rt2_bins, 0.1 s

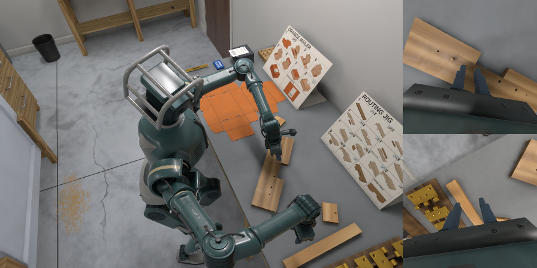R 471 -350 149, 0 -1 -100, -15 99 -1, 41. L 487 61 54, 26 -4 -96, -11 -99 1, 20. Base. Camera 228 -740 1176, -7 65 -76, 100 1 -8

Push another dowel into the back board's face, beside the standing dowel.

0 128 128 128 128 128 128 160 128 128 125 128 128 128 208 128 128 128
